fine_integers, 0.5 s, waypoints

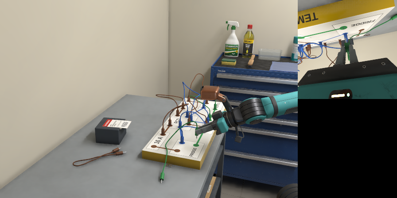R 481 -68 109, 82 -30 -48, 34 94 0, 12. Base. Camera 721 1123 703, -3 -93 -35, -100 4 -1
48117,-6843,10894,3595,20520,-2116,1247,0,0,0

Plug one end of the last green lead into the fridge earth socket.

48106,-6846,10904,3595,20517,-2117,11,-15,15,0
